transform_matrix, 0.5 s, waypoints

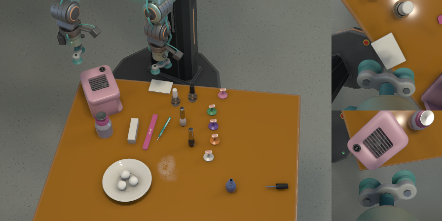R 528 37 244, 2 4 -100, 91 41 3, 40. L 354 234 103, 0 0 -100, 88 -47 0, 40. Camera 1433 943 1528, -51 -34 -79, -48 88 -6
right matrix: -0.407 0.913 0.015 0.528 0.913 0.407 0.039 0.037 0.030 0.030 -0.999 0.244; gripper: 0.040
left matrix: 0.473 0.881 0.002 0.354 0.881 -0.473 0.000 0.234 0.001 0.002 -1.000 0.103; gripper: 0.040

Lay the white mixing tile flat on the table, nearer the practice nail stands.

right matrix: -0.407 0.913 0.015 0.529 0.913 0.407 0.039 0.037 0.030 0.029 -0.999 0.244
left matrix: 0.885 0.465 0.010 0.357 0.465 -0.885 -0.011 0.220 0.004 0.014 -1.000 0.035
